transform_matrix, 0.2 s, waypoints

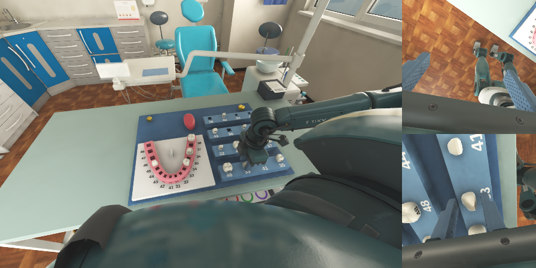R 264 -327 55, 0 0 -100, -95 32 0, 34. L 361 321 471, 0 0 -100, 0 -100 0, 110. Base. Head -30 48. Camera 98 -40 534, 58 -33 -74, -50 -87 0
right matrix: -0.325 -0.946 0.002 0.264 -0.946 0.325 0.001 -0.327 -0.002 -0.001 -1.000 0.055; gripper: 0.034
left matrix: 1.000 0.001 0.000 0.361 0.001 -1.000 0.000 0.321 0.000 0.000 -1.000 0.471; gripper: 0.110
base: 0.000 0.000 0.000
head: -0.525 0.839

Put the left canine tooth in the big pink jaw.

right matrix: -0.325 -0.946 0.003 0.263 -0.946 0.325 0.002 -0.326 -0.003 -0.003 -1.000 0.048
left matrix: 1.000 0.001 0.000 0.361 0.001 -1.000 -0.001 0.321 0.000 0.001 -1.000 0.471
head: -0.522 0.838
